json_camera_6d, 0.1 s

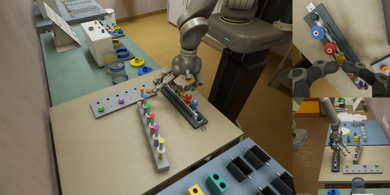R 161 -35 741, 4 71 70, -99 -8 13, 6, tips 0 -18 157, 30 121 160, 0 12 158, -30 124 158. Base. Camera 599, -4 -71 -70
{"arm": {"position": [0.161, -0.035, 0.741], "rotation": [-0.148, 0.698, -0.701, -0.988, -0.077, 0.133], "gripper": 0.006, "thumb": [0.000, -0.018, 0.157], "index": [0.030, 0.121, 0.160], "middle": [0.000, 0.012, 0.158], "ring": [-0.030, 0.124, 0.158]}, "base": [0.000, 0.000, 0.000]}

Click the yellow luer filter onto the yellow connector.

{"arm": {"position": [0.160, -0.032, 0.745], "rotation": [-0.149, 0.697, -0.701, -0.988, -0.077, 0.133], "gripper": 0.010, "thumb": [0.000, -0.018, 0.158], "index": [0.030, 0.125, 0.156], "middle": [0.000, 0.015, 0.161], "ring": [-0.030, 0.125, 0.157]}, "base": [0.000, 0.000, 0.000]}
